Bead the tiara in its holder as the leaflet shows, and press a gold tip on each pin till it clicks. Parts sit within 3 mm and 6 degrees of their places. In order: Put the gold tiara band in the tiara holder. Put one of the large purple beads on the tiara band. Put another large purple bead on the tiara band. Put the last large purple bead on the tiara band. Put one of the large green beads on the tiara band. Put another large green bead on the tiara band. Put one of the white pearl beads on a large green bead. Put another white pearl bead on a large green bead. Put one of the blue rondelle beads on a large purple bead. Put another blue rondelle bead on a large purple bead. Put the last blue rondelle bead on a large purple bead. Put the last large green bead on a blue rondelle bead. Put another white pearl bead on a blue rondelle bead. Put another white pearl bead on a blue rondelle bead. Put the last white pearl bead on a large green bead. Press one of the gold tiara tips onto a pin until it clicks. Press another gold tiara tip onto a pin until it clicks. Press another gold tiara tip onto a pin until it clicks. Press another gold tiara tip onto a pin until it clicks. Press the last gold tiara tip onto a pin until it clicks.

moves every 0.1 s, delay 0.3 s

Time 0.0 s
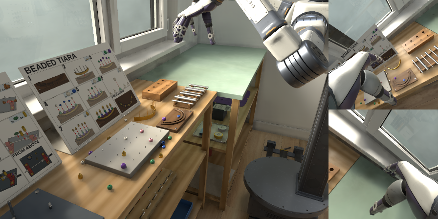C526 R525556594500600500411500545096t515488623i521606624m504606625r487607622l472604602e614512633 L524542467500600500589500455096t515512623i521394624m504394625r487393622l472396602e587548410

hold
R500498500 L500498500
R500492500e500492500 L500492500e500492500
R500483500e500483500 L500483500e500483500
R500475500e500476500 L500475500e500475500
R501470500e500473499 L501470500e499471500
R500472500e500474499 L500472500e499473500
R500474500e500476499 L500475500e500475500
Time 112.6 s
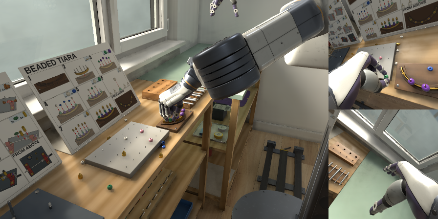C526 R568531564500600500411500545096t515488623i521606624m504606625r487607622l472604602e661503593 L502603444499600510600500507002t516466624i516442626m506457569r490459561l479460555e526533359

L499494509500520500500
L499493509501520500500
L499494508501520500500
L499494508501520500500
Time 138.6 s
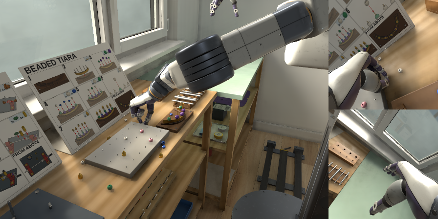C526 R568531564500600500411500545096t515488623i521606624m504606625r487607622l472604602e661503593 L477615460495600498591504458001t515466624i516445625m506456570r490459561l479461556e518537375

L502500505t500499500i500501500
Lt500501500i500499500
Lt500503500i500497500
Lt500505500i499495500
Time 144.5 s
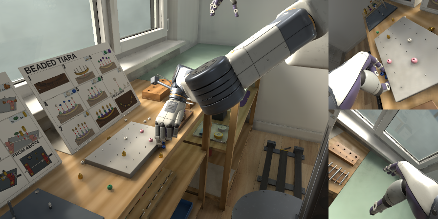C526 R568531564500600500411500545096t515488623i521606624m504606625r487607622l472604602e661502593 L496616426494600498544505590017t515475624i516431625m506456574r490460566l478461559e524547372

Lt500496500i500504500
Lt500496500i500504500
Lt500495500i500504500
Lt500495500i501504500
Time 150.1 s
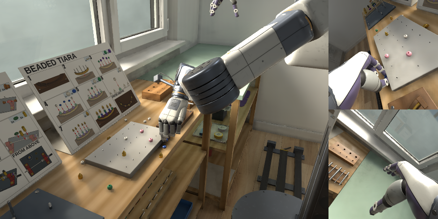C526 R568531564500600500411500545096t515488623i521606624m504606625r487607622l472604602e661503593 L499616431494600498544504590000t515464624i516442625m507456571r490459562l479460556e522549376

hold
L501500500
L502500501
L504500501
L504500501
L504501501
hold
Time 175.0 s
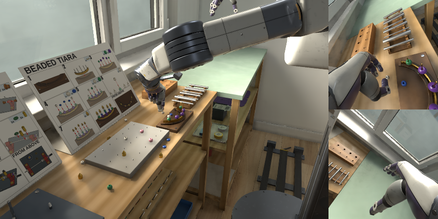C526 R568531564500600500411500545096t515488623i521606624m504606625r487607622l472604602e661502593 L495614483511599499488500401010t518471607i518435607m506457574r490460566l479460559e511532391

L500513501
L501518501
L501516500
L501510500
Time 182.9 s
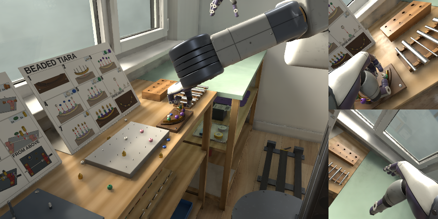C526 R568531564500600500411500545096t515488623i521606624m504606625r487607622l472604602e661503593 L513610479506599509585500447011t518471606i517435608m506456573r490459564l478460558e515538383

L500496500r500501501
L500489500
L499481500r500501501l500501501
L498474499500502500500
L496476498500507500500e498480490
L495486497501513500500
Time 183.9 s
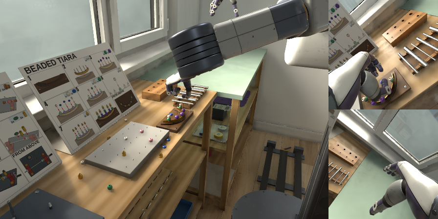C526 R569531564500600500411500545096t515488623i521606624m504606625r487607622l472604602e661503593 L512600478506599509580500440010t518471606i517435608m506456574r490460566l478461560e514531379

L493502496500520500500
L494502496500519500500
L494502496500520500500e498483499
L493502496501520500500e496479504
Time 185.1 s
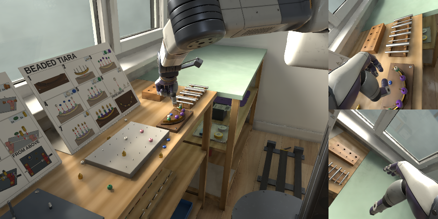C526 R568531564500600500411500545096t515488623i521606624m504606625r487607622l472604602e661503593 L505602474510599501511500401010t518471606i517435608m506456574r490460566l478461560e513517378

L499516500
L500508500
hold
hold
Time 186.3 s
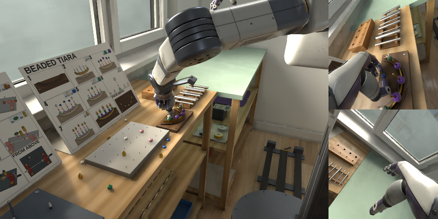C526 R568531564500600500411500545096t515488623i521606624m504606625r487607622l472604602e661502593 L504617473510599500502500400010t518471606i518435608m506456574r490460566l478461560e512526381

hold
hold
Li500505500
Li500505500
Lt500498500i500505500
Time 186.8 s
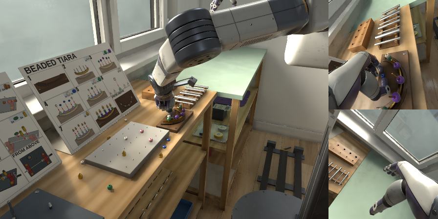C526 R568531564500600500411500545096t515488623i521606624m504606625r487607622l472604602e661502593 L504617473510599500502500400005t518468606i518439608m506456574r490460566l478461560e512526381

Lt500501499i500500499
Lt500498498i500502498m500500498r500499498l501499498
Lm500500497r500500497
Lt501497499i501503499m500500497l501500497
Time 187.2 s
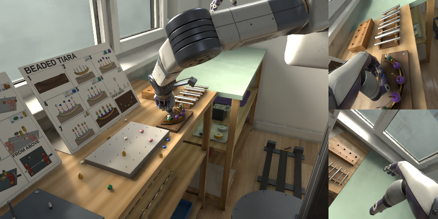C526 R569531564500600500411500545096t515488623i521606624m504606625r487607622l472604602e661502593 L504617473510599500502500400002t518466606i518443608m506456574r490460566l478461560e512526381

Lm500500497r500500497l501500497
Lt500498499i500504499m500500497r500500497
Lt500497499i500504499m500500497r500500497l500500498
Lm500500497r500500497l500500498
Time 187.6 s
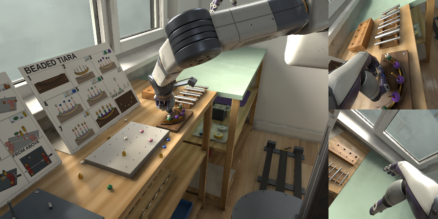C526 R568531564500600500411500545096t515488623i521606624m504606625r487607622l472604602e661502593 L504617472510599500502500400001t518466605i519443607m507456571r490460564l479461558e512526381

L500500500
L500498500m500500497r500499498l500499498
L500497500
L500496500
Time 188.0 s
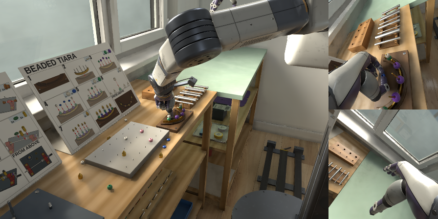C526 R568531564500600500411500545096t515488623i521606624m504606625r487607622l472604602e661502593 L504617473510599500502500400000t518465606i519444608m507456567r490460560l479461554e512526381

L500496500t500496499i501504498m500499499r500499499l500499499
hold
hold
hold
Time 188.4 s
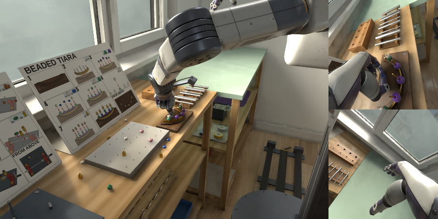C526 R568531564500600500411500545096t515488623i521606624m504606625r487607622l472604602e661502593 L504616472510599500502500400000t518465606i519444608m507456565r490459558l479460553e513525381

L500493500
L500485500
L501477497
L503474492e504485486
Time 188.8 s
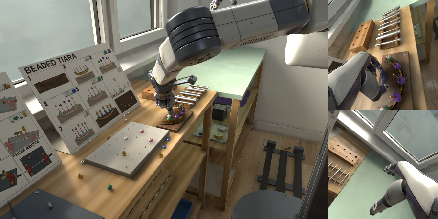C526 R568531564500600500411500545096t515488623i521606624m504606625r487607622l472604602e661502593 L504616472510599500502500400001t517465606i519444608m507455564r490459558l478459552e513524380

L506471482500499499500e509482476
L509471473500498499500e514480468
L511476468500497500500e518485465
L510484470
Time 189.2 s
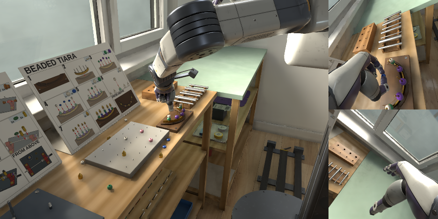C526 R568531564500600500411500545096t515488623i521606624m504606625r487607622l472604602e661502593 L504608471510600501502500400001t517465606i519444608m507455564r490459558l478459552e513521377

L507498480
L503509491
L501511498
hold
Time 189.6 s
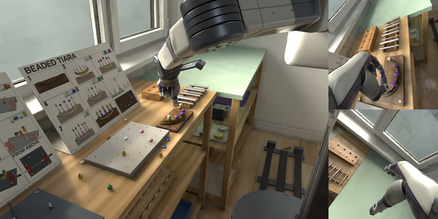C526 R569531564500600500411500545096t515488623i521606624m504606625r487607622l472604602e661503593 L508598459510600501505501400001t517465606i519444608m507455564r490459558l478459552e521515363

hold
hold
hold
L500503500
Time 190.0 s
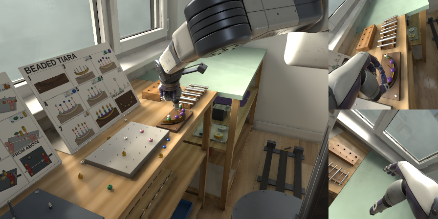C526 R568531564500600500411500545096t515488623i521606624m504606625r487607622l472604602e661502593 L508601458510599501505500400001t517465606i519444608m507455564r490459558l478459552e521516363

L501505501
L501507500
L501506500
L500508500
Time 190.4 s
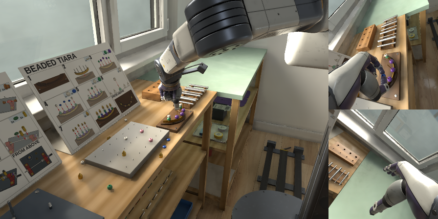C526 R568531564500600500411500545096t515488623i521606624m504606625r487607622l472604602e661502593 L508601458510599501505500400001t517465606i519444608m507455564r490459558l478459552e521516363

L500511500
L500513500
L500513500t501497499i500503498r500499500
L500509500t500499500i500501500
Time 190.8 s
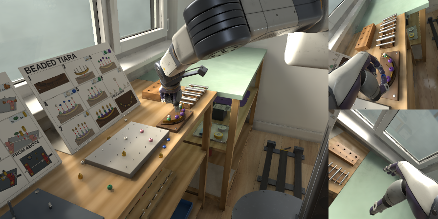C526 R568531564500600500411500545096t515488623i521606624m504606625r487607622l472604602e661502593 L509605458510599501505500400001t517465606i519444608m507455564r490459558l478459552e520518364

L500504500500499500500t500501500i500499500r500501500
Lt500504501i500497500r500501500
Lt500506501i500495499
Lt500506500i499492500m500501504r500500503l500501503
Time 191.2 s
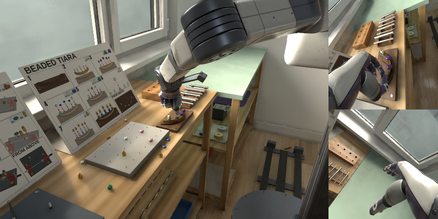C526 R568531564500600500411500545096t515488623i521606624m504606625r487607622l472604602e661502593 L509609458510599501505500400001t518465606i519443608m507455564r490458558l478459552e519519365

Lt500502499i499494500m500500506r500500504
Lm500500506r500501503
Lm500500506r500500502l500500502
Lr500500502
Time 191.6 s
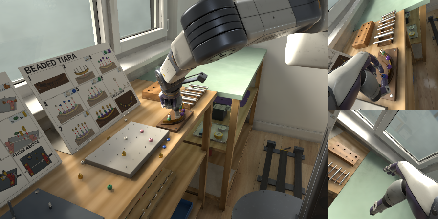C526 R568531564500600500411500545096t515488623i521606624m504606625r487607622l472604602e661502593 L509609458510599501506500400010t517471607i518437608m507456566r490459559l478460554e519519365

Lr500500502l500500502
Lr500500502
Lr500500502l500500502
Lr500500503l501501503
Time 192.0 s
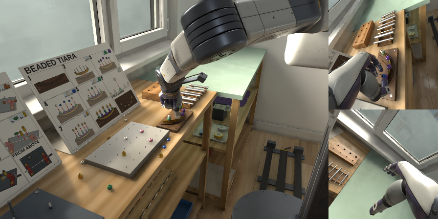C526 R568531564500600500411500545096t515488623i521606624m504606625r487607622l472604602e661502593 L509609458510599501506500400010t518471606i518435608m507456573r490459563l478460556e519519365

L500496500
L500489500
L498482496
L496479489500499500500
L496483486500494500500e511490483
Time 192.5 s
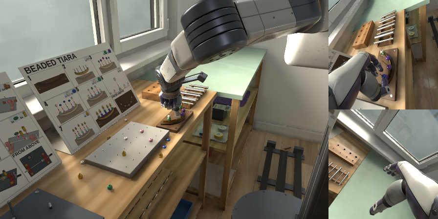C526 R568531564500600500411500545096t515488623i521606624m504606625r487607622l472604602e661502593 L509608458510599501506500400010t518471606i518435608m507456574r490459566l479461560e520519365

L497490489500487500500e509490487
L499497493500482500500
L499500495500481500500
L498501494500480500500
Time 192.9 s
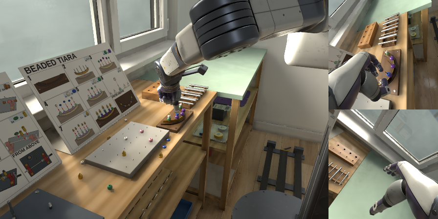C526 R568531564500600500411500545096t515488623i521606624m504606625r487607622l472604602e661503593 L507601454510599502513500401010t518471606i518435608m507456574r490459566l479461560e523515359

L498500494499481499500
L498500493499480499500
L498501493500480500500
L498502492500480500500
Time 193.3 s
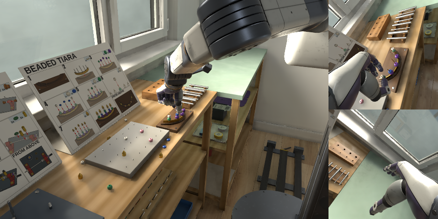C526 R568531564500600500411500545096t515488623i521606624m504606625r487607622l472604602e661502593 L507601452510599504538500408010t518471606i518435608m507456574r490459566l479461560e526516355

L497502491500480500500
L497502490500480500500
L497502490500480500500
L497502490500480500500
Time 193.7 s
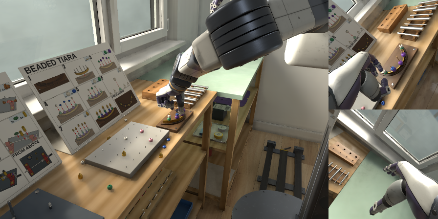C526 R568531564500600500411500545096t515488623i521606624m504606625r487607622l472604602e661502593 L506601449509599506559499419010t518471606i518435608m507456574r490459566l479461560e529518353

L497502490499481500500
L497502489499481501500
L497502489500481500500
L497503489500480500500e499502501
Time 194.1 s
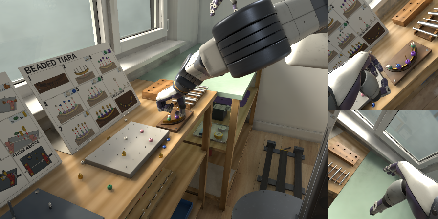C526 R568531564500600500411500545096t515488623i521606624m504606625r487607622l472604602e661502593 L505602445507599508580499440010t518471606i518435608m507456574r490459566l479461560e532521350

L497503490500480500500e497501502
L497503490499480500500
L497502490499480500500
L498503490499481500500
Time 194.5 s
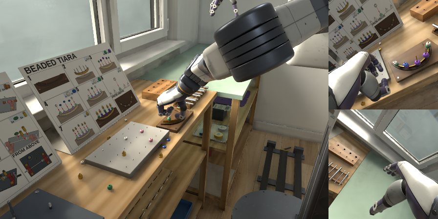C526 R568531564500600500411500545096t515488623i521606624m504606625r487607622l472604602e661503593 L503603441504599509593500463010t518471606i518435608m507456574r490459566l479461560e532522350

L498503490500481500500
L497503490500481500500
L497502490499480500500
L497502490499480500500
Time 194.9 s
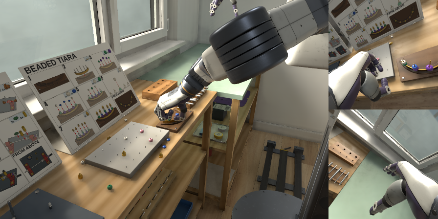C526 R568531564500600500411500545096t515488623i521606624m504606625r487607622l472604602e661503593 L502604437502600510599499488010t518471606i518435608m507456574r490459566l479461560e530524352

L497503490499480500500
L497503489499481500500
L497502490500481500500e493502509
L497502490500480500500
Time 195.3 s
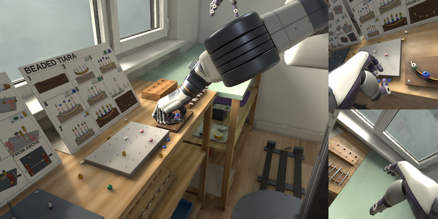C526 R568531564500600500411500545096t515488623i521606624m504606625r487607622l472604602e661503593 L501605433499600509599499515010t518471606i518435608m507456574r490459566l479461560e529526354

L497503491499480500500
L498503492499480500500
L498503493499481500500
L498502494500481500500
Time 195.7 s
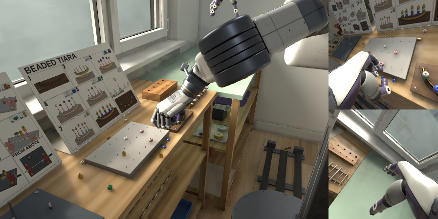C526 R568531564500600500411500545096t515488623i521606624m504606625r487607622l472604602e661503593 L500606429497600509593500537010t518471606i518435608m507456574r490459566l479461560e527526356

L498502494500481500500
L499502495500480500500
L499502496499481500500
L498505494499483500500
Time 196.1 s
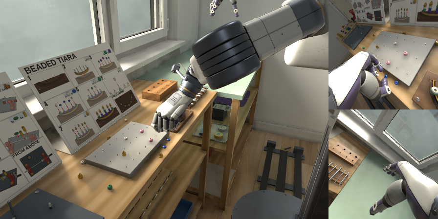C526 R568531564500600500411500545096t515488623i521606624m504606625r487607622l472604602e661503593 L499607426494600508578500562010t518471606i518435608m507456574r490459566l479461560e524530361

L497511489499488500500e498501503
L496516487500492500500
L497518490
L499515495
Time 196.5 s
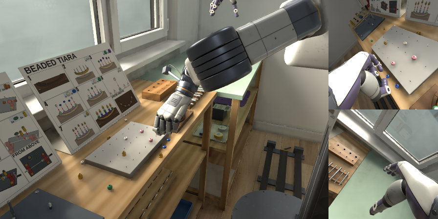C526 R568531564500600500411500545096t515488623i521606624m504606625r487607622l472604602e661503593 L498608424493600506564500577010t518471606i518435608m507456574r490459566l479461560e522532364

hold
L500502500
hold
hold
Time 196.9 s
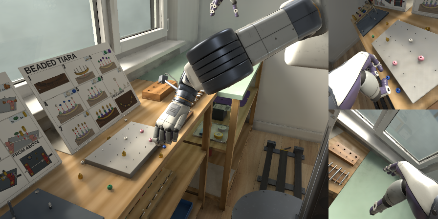C526 R568531564500600500411500545096t515488623i521606624m504606625r487607622l472604602e661503593 L497614421493600505560500580010t518471606i518435608m507456574r490459566l479461560e523533364

L499507500
L499513500
L500517500
L501515499
L501510499
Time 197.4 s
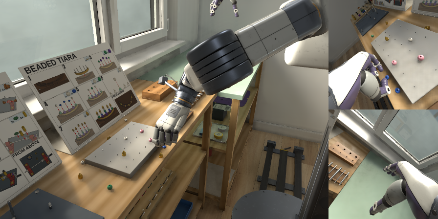C526 R568531564500600500411500545096t515488623i521606624m504606625r487607622l472604602e661503593 L497617421493600506560500580010t518471606i518435608m507456574r490459566l479461560e523534364

L500504500
hold
Lt500495500i500505500
L500501500
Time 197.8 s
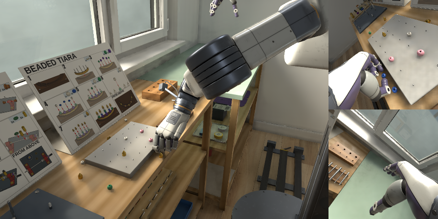C526 R569531564500600500411500545096t515488623i521606624m504606625r487607622l472604602e661503593 L497621421492600505560500580010t518471606i518435608m507456574r490459566l479461560e523536365

hold
Li501505500
hold
Lt500499500i501504500
Lt500501500i499500500
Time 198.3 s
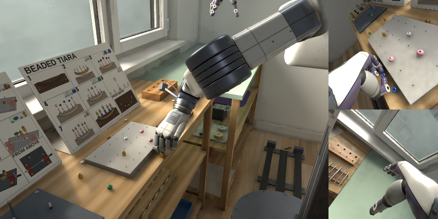C526 R568531564500600500411500545096t515488623i521606624m504606625r487607622l472604602e661503593 L497621421492600505560500580003t518466606i518439607m507456574r490459566l479461560e523536365

Lt500499499i500502499m500500498r500500498l500500498
Lm500500497r500500497
Lt500497499i500503499l501500497
Lt500497499m500500497r499500497
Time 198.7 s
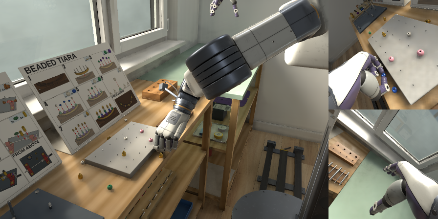C526 R568531564500600500411500545096t515488623i521606624m504606625r487607622l472604602e661503593 L497621421493600506560500580002t518466606i518442607m507456574r490459566l479461560e523536365

Li500503499m500500497r499500497l501499497
Lt501497499m500500497
Lm500500497r500500497l500500498
L500499500m500500497l500500498
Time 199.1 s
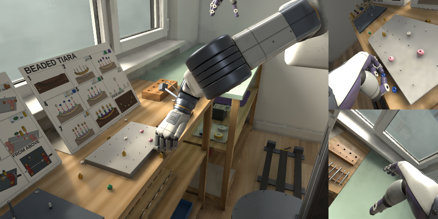C526 R568531564500600500411500545096t515488623i521606624m504606625r487607622l472604602e661503593 L497621421493600506560500580001t518465606i519443607m507456569r490460562l479461556e523536365

L500497500t500497499m500500497r500499497
L499495500
L499494500i501504499l500499499
L499495500
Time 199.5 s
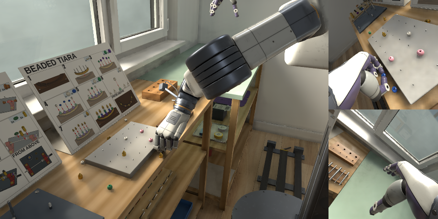C526 R568531564500600500411500545096t515488623i521606624m504606625r487607622l472604602e661503593 L497621421493600505560500580001t518465606i519443607m507456566r490460560l479460554e523536365

hold
hold
L500500500
hold
